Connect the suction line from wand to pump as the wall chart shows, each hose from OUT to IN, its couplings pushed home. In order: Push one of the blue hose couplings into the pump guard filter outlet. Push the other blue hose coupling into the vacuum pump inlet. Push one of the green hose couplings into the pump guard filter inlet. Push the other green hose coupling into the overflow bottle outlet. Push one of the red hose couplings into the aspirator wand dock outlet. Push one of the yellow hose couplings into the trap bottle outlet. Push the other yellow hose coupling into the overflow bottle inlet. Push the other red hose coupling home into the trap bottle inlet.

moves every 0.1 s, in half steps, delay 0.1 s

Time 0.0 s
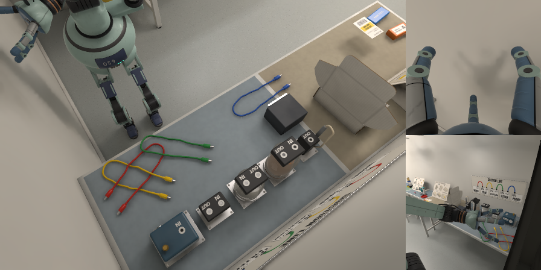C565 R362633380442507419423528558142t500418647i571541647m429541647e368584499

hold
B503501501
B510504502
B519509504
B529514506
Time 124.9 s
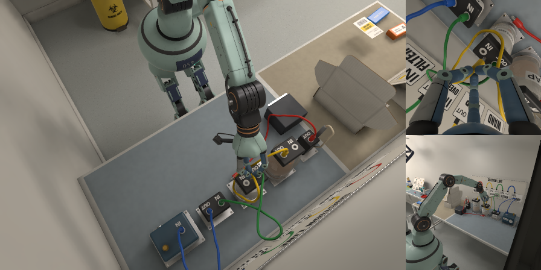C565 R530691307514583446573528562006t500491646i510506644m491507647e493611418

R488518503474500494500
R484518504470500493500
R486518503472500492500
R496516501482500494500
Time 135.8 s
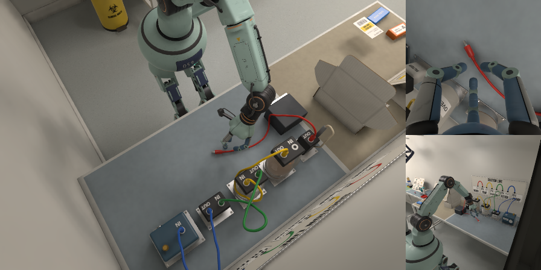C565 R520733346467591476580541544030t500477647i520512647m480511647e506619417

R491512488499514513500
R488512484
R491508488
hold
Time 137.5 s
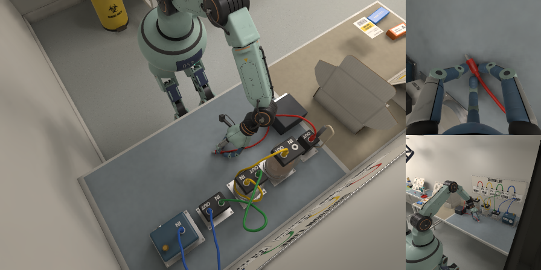C565 R513743344450584479577554533021t500482647i516510647m484509647e511631411

R500510500t500505500i496498500m505498500
R500510500t500500499i500501500m505498500
Rt500500499m505498500
R498510500m506498500
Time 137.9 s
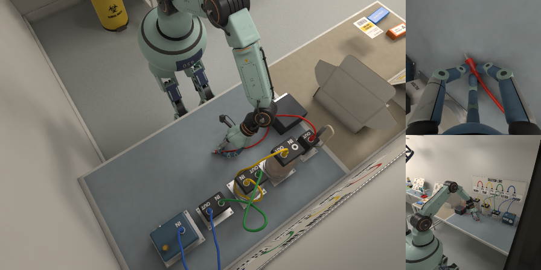C565 R513743344450584478577554533014t500483648i514506647m488505647e511631411

Rm506498499
Rm506499499
Rm506498500
hold
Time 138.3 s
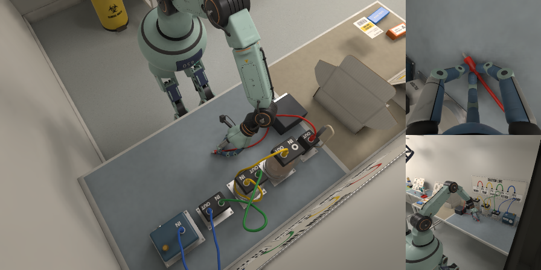C565 R513743344450584478577554533012t500482647i514505646m493502647e511631410

R498504500m506498500
R496484501500502498500t500504498i496501499m505499497
R495456503499504494500t500507497i492499497m509497494
R493424514497510488500t500507497i490497496m510495493
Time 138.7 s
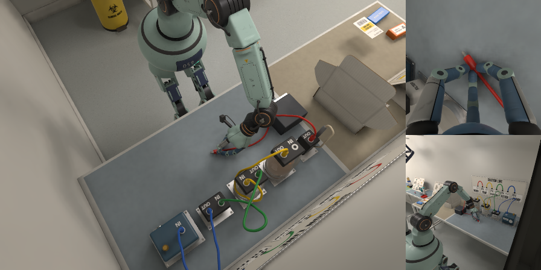C565 R513742344451584479578554533009t500484646i516506647m495502648e511630411

R486406530500514482500t500504499i492498497m509496495
R480400546501518479500
R475408559503520479500
R474412565505522476500
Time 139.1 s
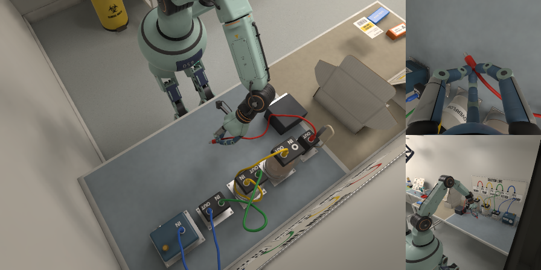C565 R511724350459590482586544525005t500488645i514505646m496501647e502614420

R475414569506522474500t500503499
R482412566503522470500i492499497
R495408557499522467500
R517404539494520464500
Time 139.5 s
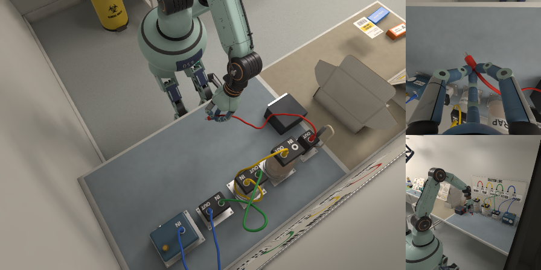C565 R506705364476596489596525511005t500488645i514505646m496501647e490597437

R539404520491516463500i492498497
R558410501493512461500
R565418489493510459500
R571420480493508459500
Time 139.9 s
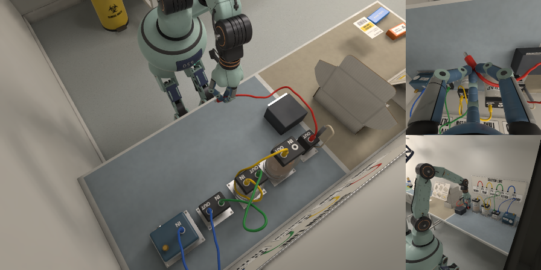C565 R514684370502599484600498499005t500488645i514505646m496501647e481588452

R575426477493508461500
R578440466495506462500
R583456450498504464500
R584480436500504465500
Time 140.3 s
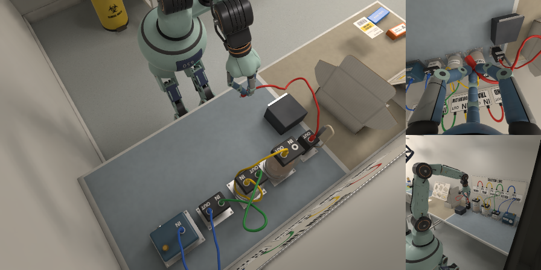C565 R531668364529593478595469494005t500488645i514505646m496501647e480587455

R583500425503506467500
R580514420503506469500
R576522419503506470500
R572532422504506474500
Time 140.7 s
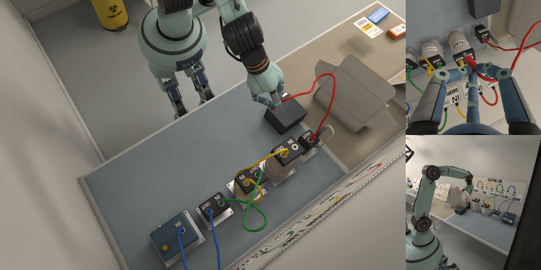C565 R549666349549584478585448490005t500488645i514505646m496501647e486593441

R569540427505504476500
R554552442506504480500
R535560463507504486500
R514552482508504492500
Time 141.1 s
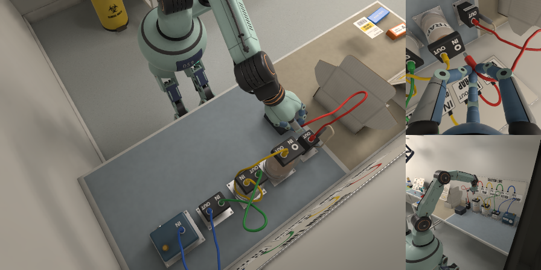C565 R564673334562576480575435485005t500488645i514505646m496501647e492605425

R503536495
R500518498504502499500
R500506500
R500502500500500498500
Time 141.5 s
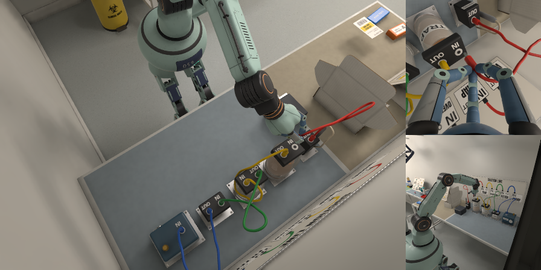C565 R566681332564575482572433480005t500488645i514505646m496501647e494610420

hold
R500502500500500500500
hold
R500500500
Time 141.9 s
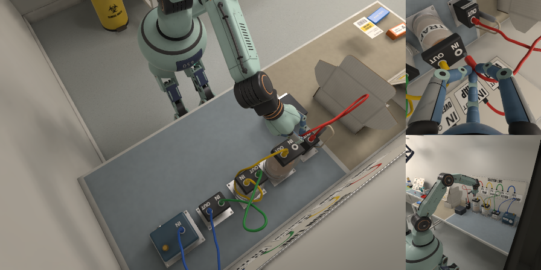C565 R566681332565574482571433480005t500488645i514505646m496501647e494610420

hold
hold
hold
hold
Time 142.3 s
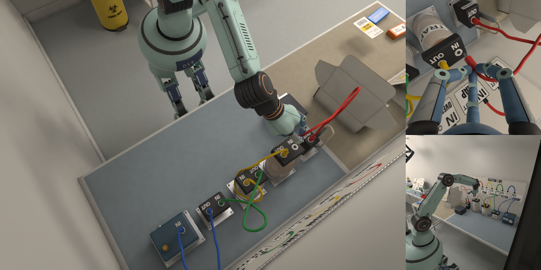C565 R566681332565574482571433480005t500488645i514505646m496501647e494610420

hold
hold
R498508500489500498500
R496518501480498494500
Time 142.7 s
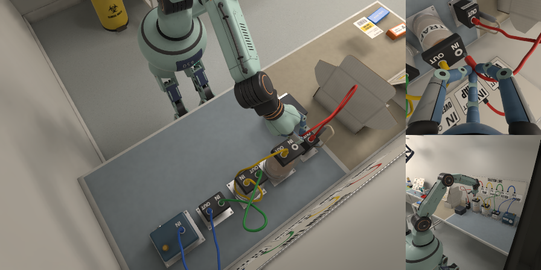C565 R566681332565574482572433480005t500488645i514505646m496501647e494610420

R497520503478498493500
R496518501478500495500
R500516498485500497500
R503512495
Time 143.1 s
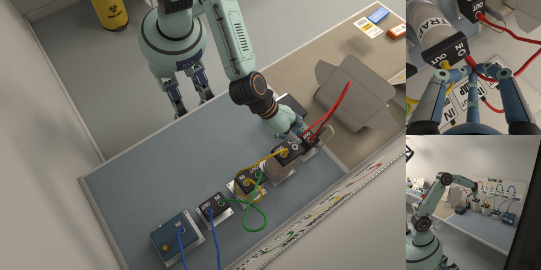C565 R565685332568568472569428492005t500488645i514505646m496501647e493607423

R505510495
R503510495
R502512498
R500512500
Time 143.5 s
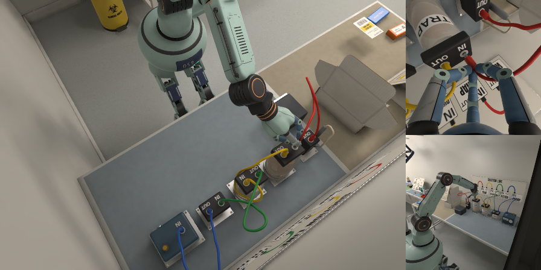C565 R566688331568567470569428494005t500488645i514505646m496501647e494608422

R498510502
hold
hold
hold
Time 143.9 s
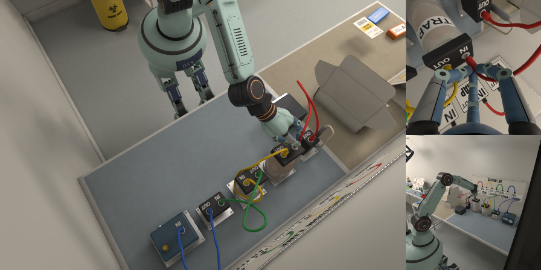C565 R566689331568567470569427494004t500489645i513506646m496502648e494608421

hold
hold
hold
R502508500
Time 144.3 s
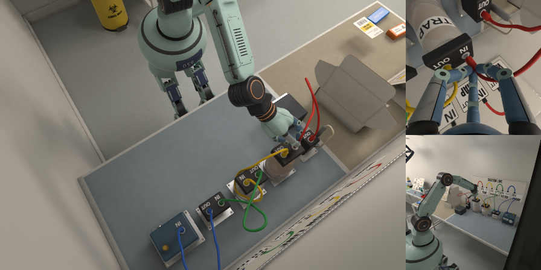C565 R566689331568567470568427494004t500489645i513506646m496502648e494608421

R502512500
R500516500
R500516500
hold
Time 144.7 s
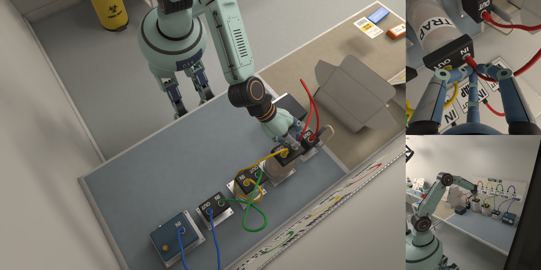C565 R566690331568567470568427494005t500490645i513506646m496503648e494609421

R502510500m509494494
hold
hold
hold
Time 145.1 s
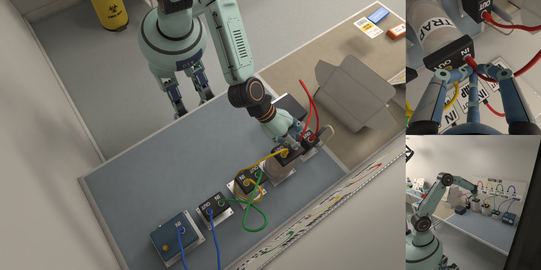C565 R566690331568567470568427494005t500490645i513507646m495503648e494609421

hold
hold
R500502500
R498496500t500498500i495498498m504497496
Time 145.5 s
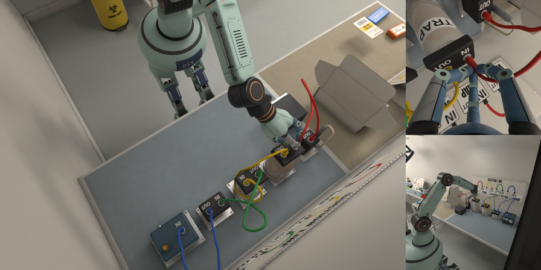C565 R566690331568567470568427494005t500490645i513507646m495503648e494609421

Rt500493501i501502499m494503498
R500498500502500502500t500489501i506505500m486509499
R502498502508500506500t500490502i507506501m486510500
R503498503515502513500i506505501
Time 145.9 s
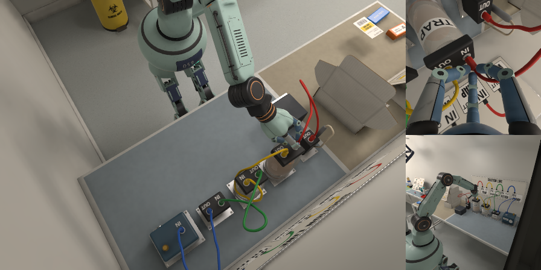C565 R565690331568567471569428493013t500484646i515507645m491504646e494609421

R503498503519502518500
R502498502519502518500t500499500i501501500m498501500
R502500500521502518500
R502500500518502516500
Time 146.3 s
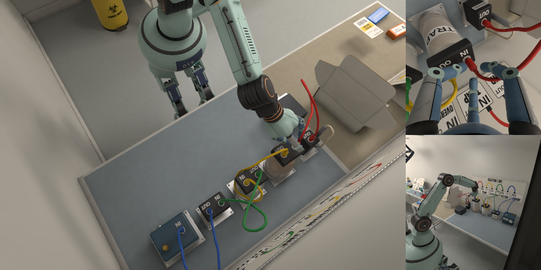C565 R566690332559578479576437484031t500477647i520512646m480512647e496611419

R502500500511502512500
hold
hold
hold
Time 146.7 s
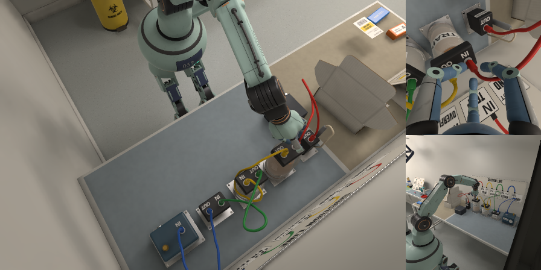C565 R566690332552584485581446478030t500477647i520512646m480511647e498614417

hold
hold
R500504502t500505500i496498500m504498500
R501506504500500498500
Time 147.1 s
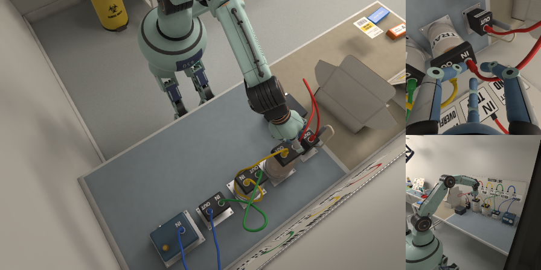C565 R566690332552584485581446478030t500477647i520512646m480511647e498614417

Rt500505500i496498500m504498500
R500500502t500505500i496498500m504497500
Rt500505500i496498500m504497500
Rt500505500i496497500m504497500
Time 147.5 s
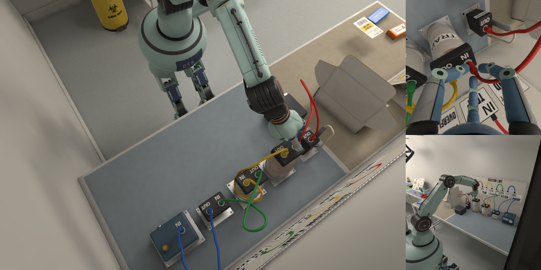C565 R566690333553583485580445478019t500484647i516509646m485509647e498614417

Rt500505500i496497500m505498500
Rt500505500i496497500m505498500
Rt500505500i496498500m501500500
Rt500505500i496498500
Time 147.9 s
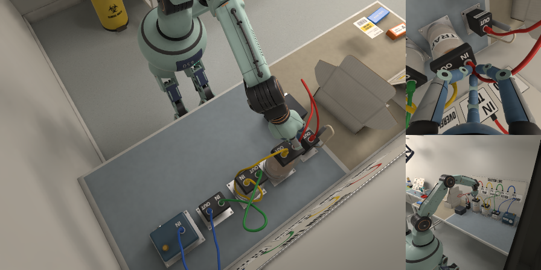C565 R566690332553583485580445478009t500490647i511506647m489507647e498614417

Rt500503499i497498499m505497498
Rt500507496i492495495m511493495
Ri492495495
hold
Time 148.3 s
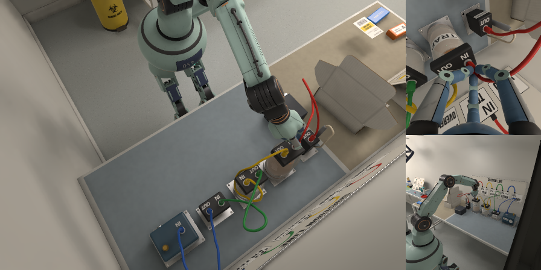C565 R566690332553583485580445478006t500492647i510506647m490506647e498614417

hold
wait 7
R500508500
R498514500500498500500
R498518500
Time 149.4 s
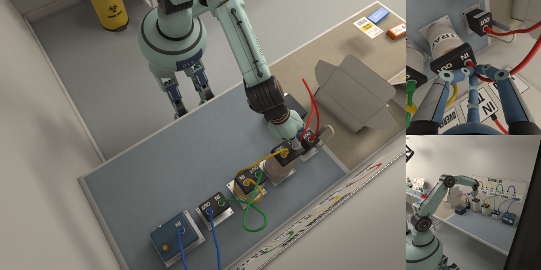C565 R566690332553583485580445478005t500493646i510506647m490506647e498614417

R498522498502500502500
R498528498
R500532500
R500534500
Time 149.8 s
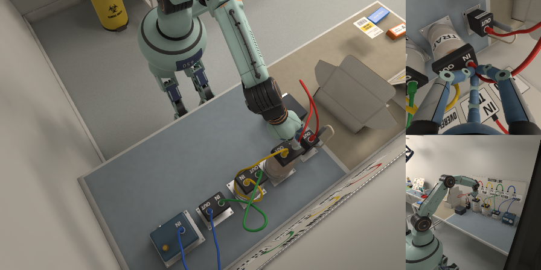C565 R565691332554583485580444478005t500495645i511508647m490509647e498614417

R500538500
hold
Rt500501500
R502528502
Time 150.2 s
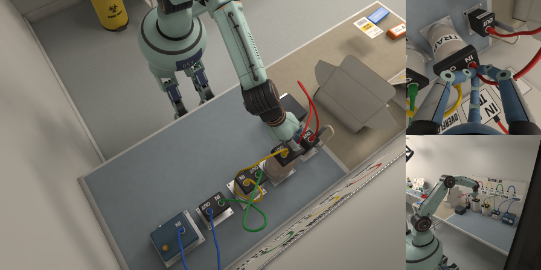C565 R565693332554583485580444478005t500497644i511509647m490510647e498614417

hold
hold
hold
R504514499m509491496
R506500499t500491502i499496498m502495498
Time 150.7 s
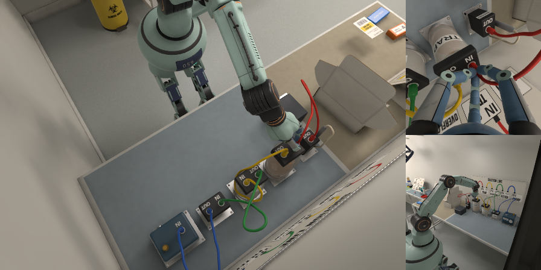C565 R565693332554583485580444478005t500498644i511509647m490511647e498614417

R506494499t500476503i512505500m488503500
R504492501t500473502i520511500m478510500
R502488502t500473501i521513501m477512500
R498482500m485508499
